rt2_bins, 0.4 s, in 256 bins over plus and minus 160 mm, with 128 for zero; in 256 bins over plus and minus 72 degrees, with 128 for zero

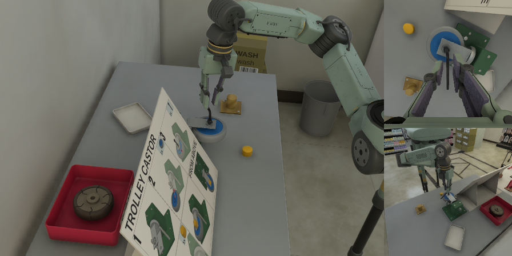R 663 -116 992, 9 4 -99, 90 42 10, 18. Base. Camera 582 824 1653, 10 -77 -63, -99 -16 3

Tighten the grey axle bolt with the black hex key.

0 129 130 124 125 135 128 216 128 128 128
